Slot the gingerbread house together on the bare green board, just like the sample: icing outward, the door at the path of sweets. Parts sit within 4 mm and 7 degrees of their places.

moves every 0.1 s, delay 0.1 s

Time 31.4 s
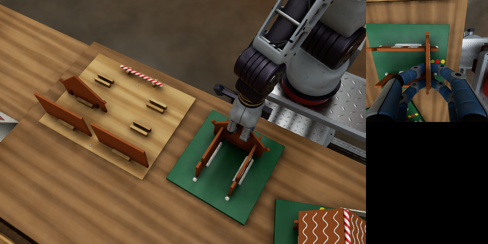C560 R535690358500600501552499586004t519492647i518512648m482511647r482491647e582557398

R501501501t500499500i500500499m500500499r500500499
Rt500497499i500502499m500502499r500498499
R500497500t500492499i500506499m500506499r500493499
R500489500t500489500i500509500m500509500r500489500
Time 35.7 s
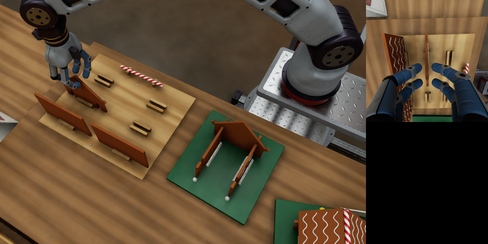C560 R422686398500600500551500586016t519484646i518516647m482517646r482484647e512596404

R500518500t500504500i500495500m500496500r500505500
R501509500t500504500i500495500m500496500r500505500
Rt500504500i500495500m500496500r500505500
R500500500t500504500i500495500m500496500r500505500
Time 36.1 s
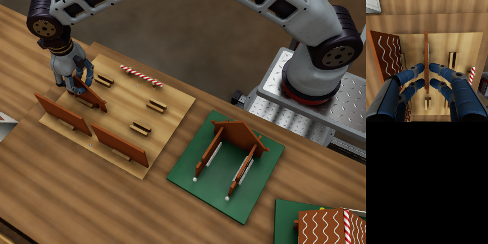C560 R422691398500600500551500586006t519489646i518511647m482512646r482489647e511597404

Rt500504501i500499500m500496501r500506500
Rt500501500i500498499m500499500r500502499
Rt500508496i500485493m500488494r500513493
Rt500516491i500473485m500476486r500524486
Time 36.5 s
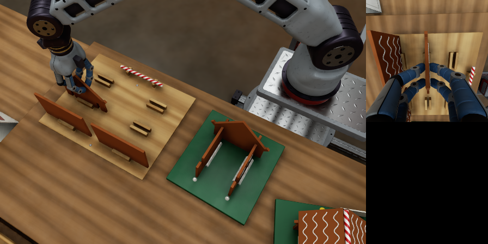C560 R422691398500600500551500586003t519491647i518510647m482511647r482492647e511597404

Rt500521487i500467480m500469481r500531480
Rm500471482r500530481
Rt500520489i500469481m500471483r500530482
R500499500
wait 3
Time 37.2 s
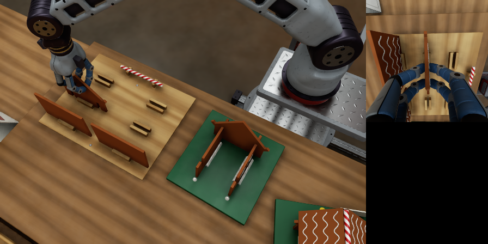C560 R422691398500600500551500586001t519492646i518509646m482509645r482493646e511597404

R500490500
R500479500
R500465500
R502456499500498499500
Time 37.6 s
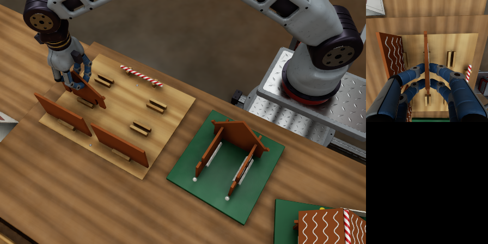C560 R422682398500600500551500586001t519492646i518509646m482509645r482493646e513595404

R508451494500492499500
R516454489500485500500
R526462483500476500500
R535472478500468500500
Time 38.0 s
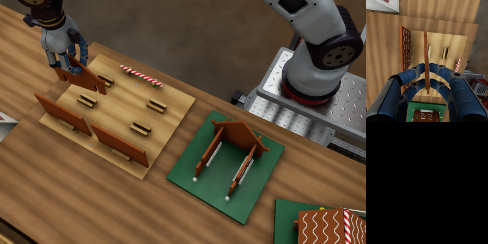C560 R429663394500600500530500595001t519492646i518509646m482509645r482493646e522585402

R539484473500464499500
R541491473500463499500
R541497473500463499500
R541496474499463500500
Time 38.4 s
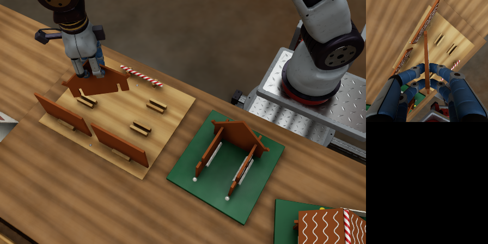C560 R447658382500600501475500597001t519492646i518509646m482509645r482493646e536574398

R540497474499463499500
R541496474500463499500
R541497473500463499500
R541496473499463499500
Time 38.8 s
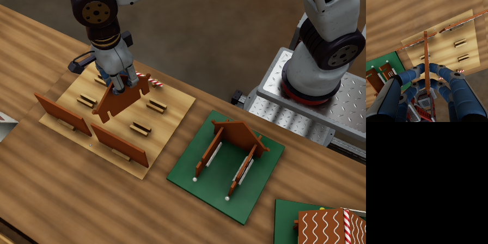C560 R464657369500600501427500568001t519492646i518509646m482509645r482493646e550567395

R540497473499463499500
R540497474499463499500
R541497474499463499500
R541496473499463499500
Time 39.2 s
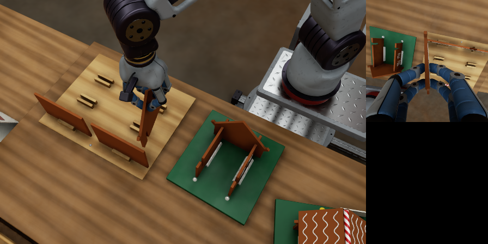C560 R482656357501600500402501518001t519492646i518509646m482509645r482493646e562562394

R540496473499463499500
R540497474500463499500
R541497474500463499500r500529483
R541498473499463499500
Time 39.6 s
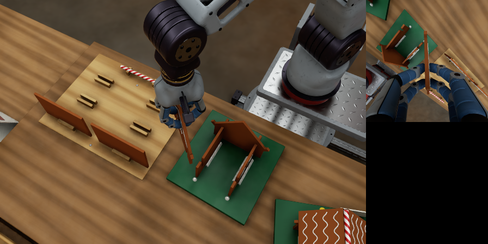C560 R500654345501600501407501462001t519492646i518509646m482509645r482493646e572560394

R540501473499463499500
R539507475499464499500
R531520480499471499500
R522531486499480499500
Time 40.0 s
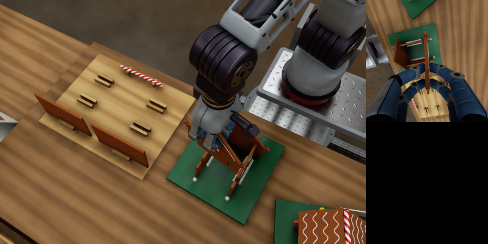C560 R516658334501600501439501421001t519492646i518509646m482509645r482493646e578559393

R511530492500490499500
R504520498
R500510500
R500503501499500500500
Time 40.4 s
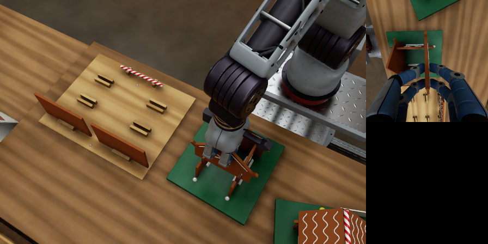C560 R519668332501600501446502416001t519492646i518509646m482509645r482493646e576560390

R500500500
hold
R500500500
R499502501
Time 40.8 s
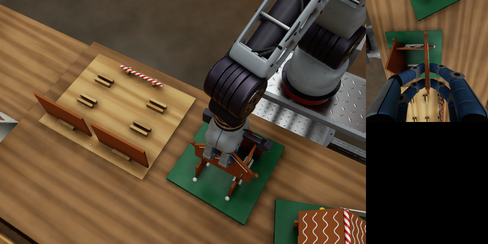C560 R519668332501600500446501416001t519492646i518509646m482509645r482493646e576560390

R499506502499501501500
R499511503499502502500
R499514503
R499518501500501501500
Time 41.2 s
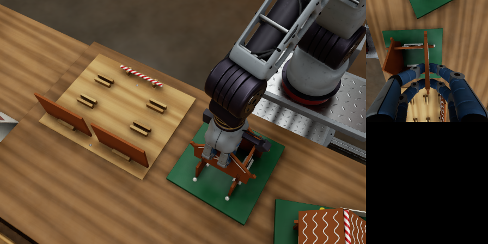C560 R518672333500600500445499417001t519492646i518509646m482509645r482493646e576560390

R500520501
R500521500
R500519500
R500518500
